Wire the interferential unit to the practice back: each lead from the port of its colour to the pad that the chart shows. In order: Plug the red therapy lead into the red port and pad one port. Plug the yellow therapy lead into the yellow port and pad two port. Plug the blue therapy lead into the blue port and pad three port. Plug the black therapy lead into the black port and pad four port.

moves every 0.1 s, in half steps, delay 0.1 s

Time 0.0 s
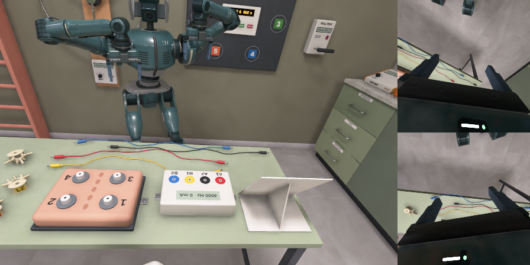C532 R425581479500600499592500539110e351539483 L503557507500600499592500539110e546517566

hold
B504499495
B515497483
B530493466
B544489451
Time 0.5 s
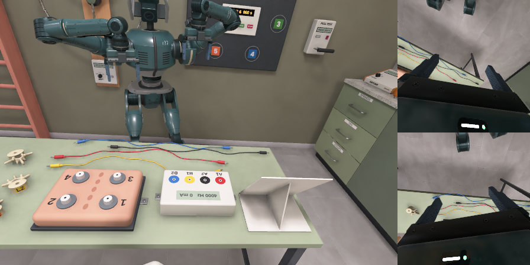C532 R423580476500600499593500536110e349539483 L501556501500600499593500536110e546517562

B553486440
B558484435
B558484434
B554485439
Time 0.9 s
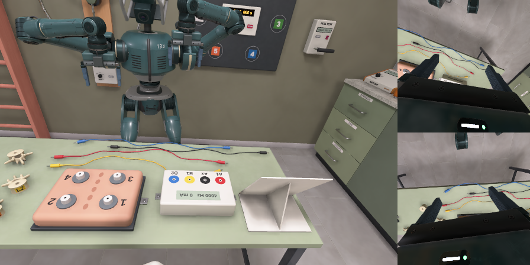C532 R406581456500600499598500519110e337539476 L488557467500600499598500519110e543517522

B545488447
B533491461
B519495478
hold
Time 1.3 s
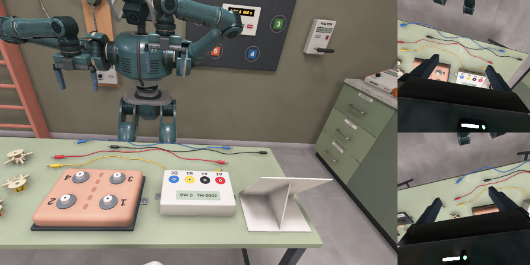C532 R391581442500600499600500505110e323539472 L473557441500600500600500505110e535517485

hold
hold
hold
hold
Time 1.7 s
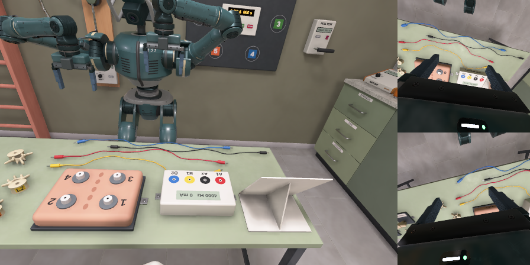C532 R391580443500600499600500505110e322539472 L473557441500600499600500504110e534517483

hold
hold
Le503508494
Le505522483
Le507536473
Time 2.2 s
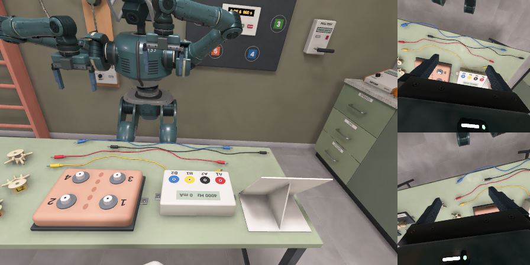C532 R390581442500600499600500505110e322539472 L473557441500600499600500504110e534517482

L499502501e505540469
Le502542469
L499500501e500542469
Le498536473
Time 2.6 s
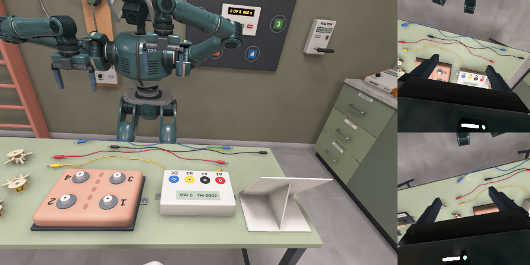C532 R390581442500600499600500505110e322539472 L473557441500600499600500505110e535525476

hold
hold
hold
R499504496499504501460 L506506497499496499460
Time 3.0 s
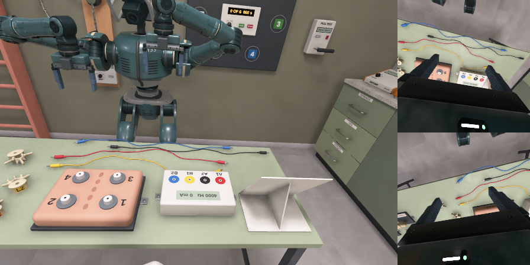C532 R390581442500600499600500505110e322538472 L473557441500600499600500505110e535530473

R496510490497512503460 L515516493499490499460e511498511
R491522480496520504460 L532532487496480496460e523498522
R487530473493528504460 L548544482494472494460e531506525
R484538465492534506460 L559556477493468493460
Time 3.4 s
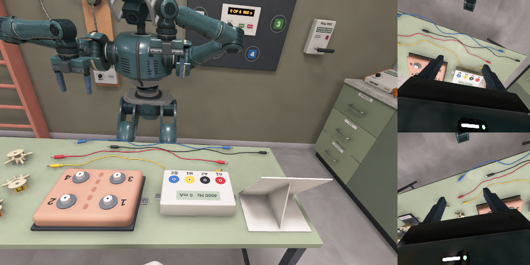C532 R389584439498600497600502494083e322539471 L478561439502600497599498515086e538529475

R483542461492536506460 L568564474493466493460
R483546461492536509460 L570570474493466493460
R483546461492536509463 L569570472491466492460
R483548461490536507500 L568570474491464492500
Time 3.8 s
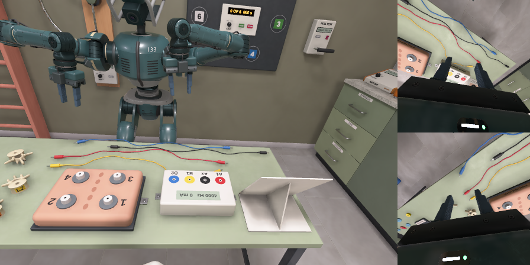C532 R386593431491599492595506468047e323541470 L492575434508599493592495539050e546535480

R483548461490534507500 L568570474491464492500
R483548463492534506500 L568570474493466493500
R483548463492536506500 L568570474493466493500e521528515
R483548463490536507500 L566570475491466492500e517524514
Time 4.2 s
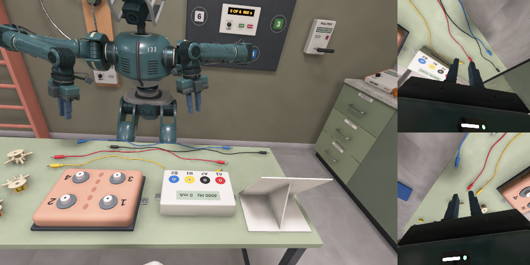C532 R382603423485598489583507444023e325545466 L506590428516598491578493562024e551543483

R485550466490534507500e520510480 L563572475491464492500e514524511
R484552468492536509500 L563574475491464492500
R485552469490536507500 L562574477491466492500
R487554470492536506500 L559576477491466492500
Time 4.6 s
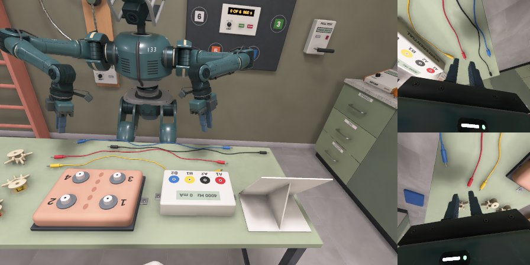C532 R379613416476596488565507424023e329547462 L520605423524597490559493580024e554548485

R488554472492534506500 L558578478491466494500
R490552476490534507500 L551576480491466494500
R491550483490534507500 L542572485491466492500
R494542489492534506500 L528560488491466492500
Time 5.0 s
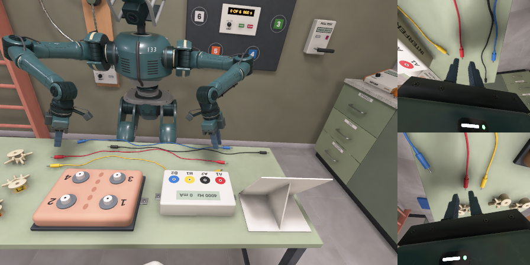C532 R377625410469595489543504410023e334552458 L531621418531595492537496593024e555555484

R497534494492532506500 L518548493493470493500
R499522499494524506500 L510534496494478494500
R500514500496516504500 L504522499496484496500
hold
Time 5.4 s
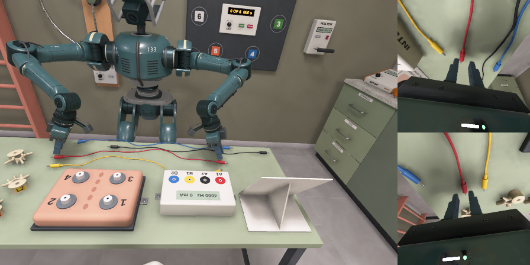C532 R376631409464593492523501403023e338556455 L535631417537593495517499598024e553559481

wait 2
L500500500
R500502500 L500502500
R500510497 L501510496500498500500
R501520496500502500500 L503520491
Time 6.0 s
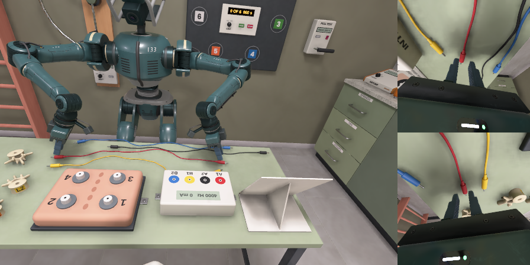C532 R376632409463593492522500402023e338557454 L535632417537593495515500599024e553559480

R501530496 L501528493500498500500
R501532499 L501532496500498500500
R501526501 L500526500
R500516500 L500518500
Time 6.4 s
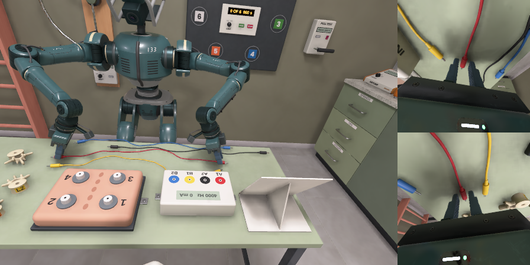C532 R376637408463593492521500402023e340560453 L535637416537593495514499599024e551562479

R500508500
hold
hold
R500504500501500499477 L500506500501500501477
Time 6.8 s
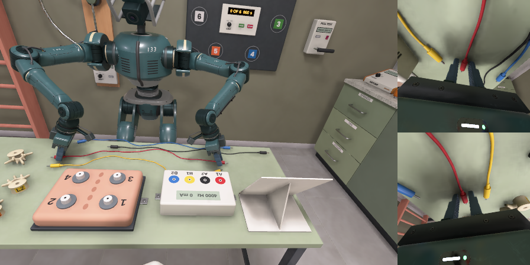C532 R377639408463593492521499402023e340560453 L535638416537593495513500599023e551562478

hold
hold
hold
hold
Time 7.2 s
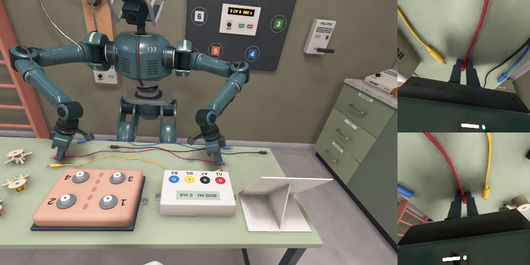C532 R377639408464593491521499402013e340560453 L535638415537593494513501599013e551562478

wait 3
R500498503500504497500 L500502506500496503500
R503488503497506492500 L500496506497494509500
R508468497493512482500e479480513 L497486503493488518500
R518452493488516475500 L496474499489484526500
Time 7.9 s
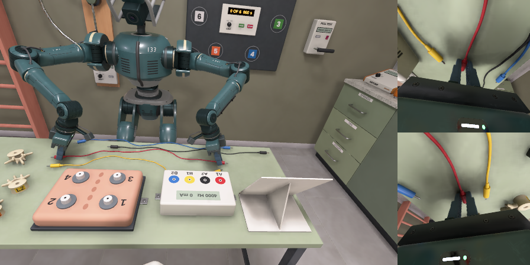C532 R377638408466594492518498402013e339560454 L535638416535594494511502599012e552562479

R527444487487518470500 L494466497486482528500
R535442481487520470500 L493462496485482530500
R542444474487520470500 L493460493485480530500
R548450471485520469500 L493460490486480531500
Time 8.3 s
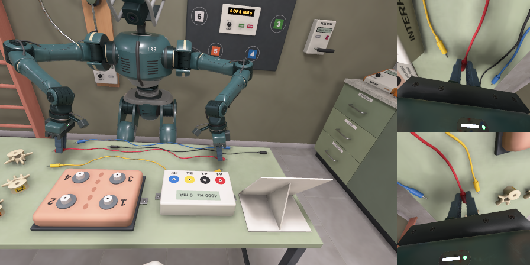C532 R382627406484598486504487401013e333556458 L534632415517598488498512599012e557561487

R551456468485520469500 L494460489486480531500
R552460464485520469500 L496462487485480530500
R556466463487520468500 L497464483483482531500
R557470461487520468500 L496464482483482531500
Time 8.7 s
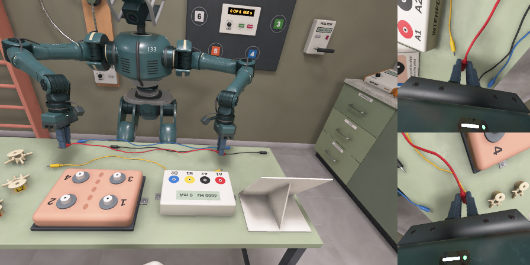C532 R393617399503597478486478403013e333555458 L533623413497598479480520596012e561561494

R557472458485520469500 L497464480485480530500
R557474458484518471500 L497466477485480530500
R559478457484520471500 L498470473485480530500
R557482455485520469500 L500472469485480530500
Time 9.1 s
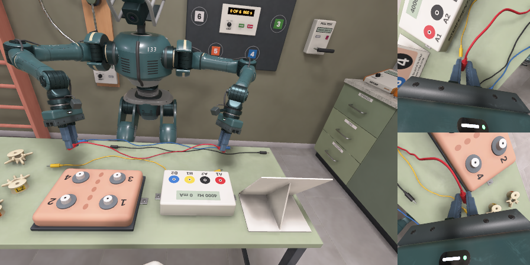C532 R405611391521592467467475409013e335556456 L532616409480592466462525589012e563562499

R557484455484520468500 L500474469485482530500
R557486455484520468500e521510487 L500476466485482530500
R559488454485520469500 L500482463485480530500e501506504
R557490453485518469500 L502488460485480530500e501504501
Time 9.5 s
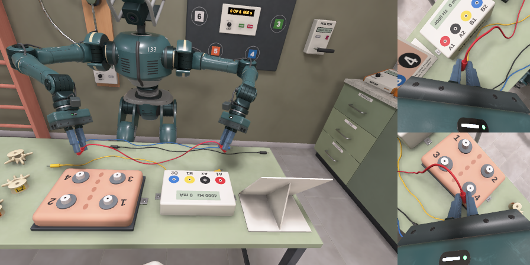C532 R417607382535581453448476418013e339559454 L532610402466581452445524580012e564563502

R556492451485518469500 L502492460485482530500
R556496451485520469500 L499498460485482530500
R556500448485520469500 L499504460485480530500
R553504448485520469500 L499508460483480531500
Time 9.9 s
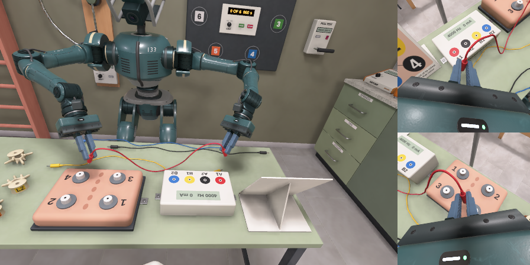C532 R429605371545567441432482429013e346563450 L532608394457567439430518569012e564565501

R546508450485520469500 L500512463483480531500
R540512453484520471500 L498514467485480530500
R531514460486518472500 L498514476486482526500
R519514469487516476500 L498512482489486523500
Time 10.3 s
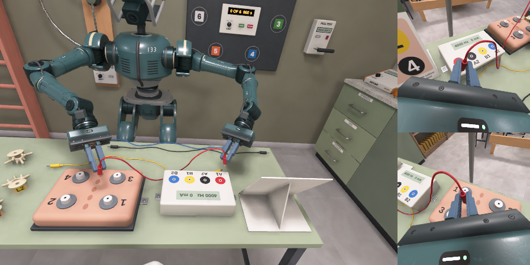C532 R440606361549550428420492441013e355573448 L532610386454549426418508556012e563570500

R510512479491512483500 L500508489492490517500
R504510487494508489500 L501506493496492510500
R500506494 L500502497497496503500
hold
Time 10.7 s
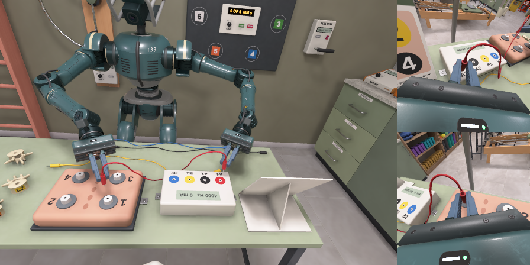C532 R443609356548538421414500448013e360583448 L532612383455538419413500549012e563575500

hold
hold
hold
R510500487 L494502486
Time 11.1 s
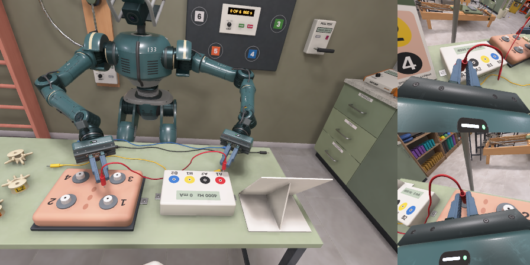C532 R442609356548538420414500449013e360584449 L532612383455538419413501549012e563575500

R517504474 L490506473
R521510470 L487512468
R515512473 L488514472
R510508484 L491510483
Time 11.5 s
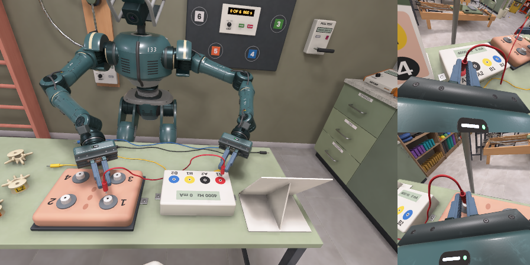C532 R446611351548538421414500449013e365583447 L530614378455538419413501549012e561577496

L497506494
R500502500
hold
hold
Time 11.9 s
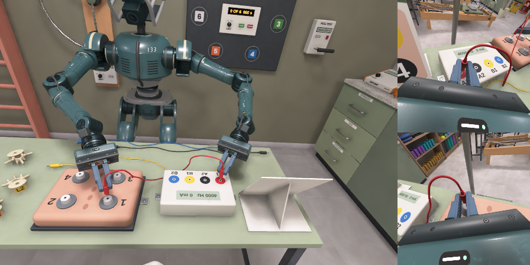C532 R447612349548538421414500449013e369583447 L529615376455538419413501549012e559578494

hold
hold
hold
hold
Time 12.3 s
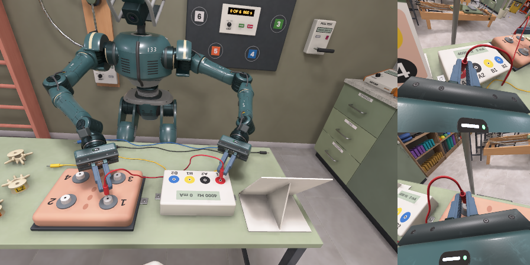C532 R447612349548538421414500449013e369583447 L529615376455538419413501549012e559578494

R500500500
hold
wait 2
R500504500 L501504501
R499508501 L501508501
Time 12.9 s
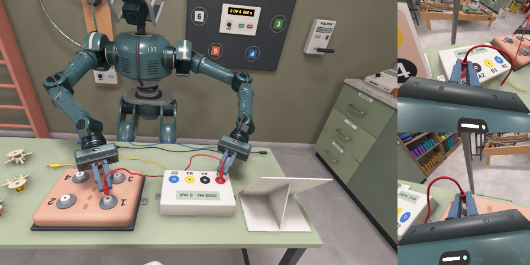C532 R447612349548538421414500449013e369583447 L529615376455538419413501549012e559578494

R500510500 L500510500
R501512499 L497510497
R501514499 L499514499501500501500
R500518500501500501500 L500518503
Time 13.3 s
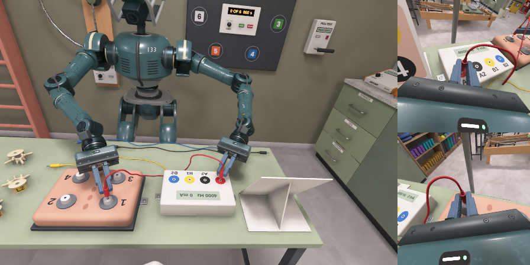C532 R447614349548537420414500449013e369584447 L529617376455538419413501549012e559579494

R499520501504500501500 L500520503503500500500
R499524501 L500522503
R499528504506500503500 L500526503506502500500
R499534504507500504500e506494497 L500532506508502500500
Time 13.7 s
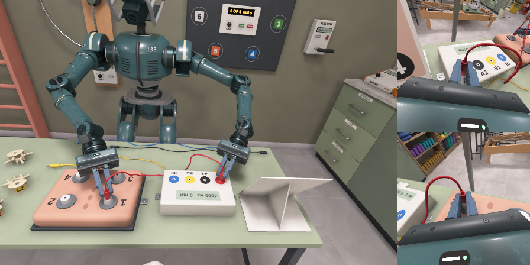C532 R447617349548538421414501449013e370586447 L529619376455537419413500549012e559581493

R499536504509500506500e507494498 L500534506508500500500
R499542504e506500500 L499540504510500498500
R497546506 L499542504
hold
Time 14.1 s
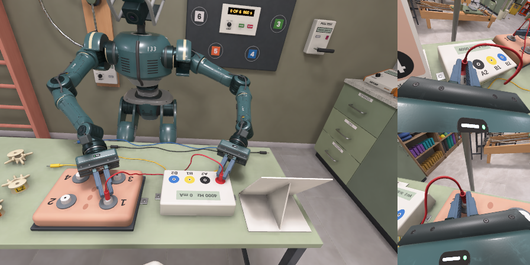C532 R447617349548538421414500448013e371585447 L529620376455537419412499548012e558582493

R499534504509502506500 L499532504508502497500
R500522503506502503500 L500522503506502497500
R500514503504500501500 L500514503506502497500
R499508501503500503500 L500510503503502497500
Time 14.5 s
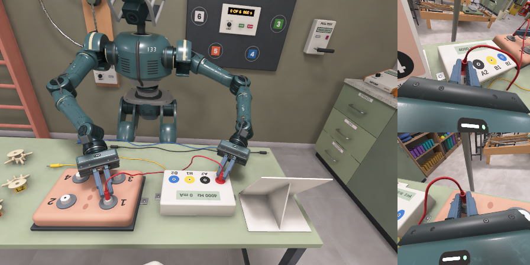C532 R447617349548537420414501449013e371586448 L529620376455536418412500548012e558582493

R500506503503500503500 L500508503
hold
hold
R500510503503500503500 L500512503506500500500
R500514503506500503500 L500516503507500498500
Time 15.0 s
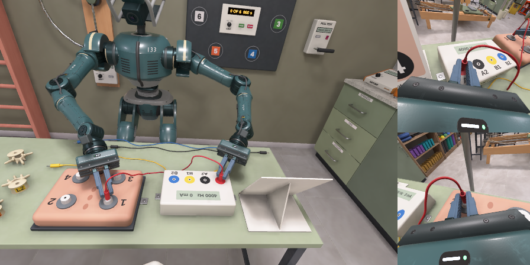C532 R447617349548537420414500449013e370586448 L529620376455536419413500549012e558582493

R499522504507500504500 L499522504508502500500
R499530504509500506500 L499530504508502500500
R499538504509500506500 L500538506510500498500
R497546506511500506500 L500546506513500498500
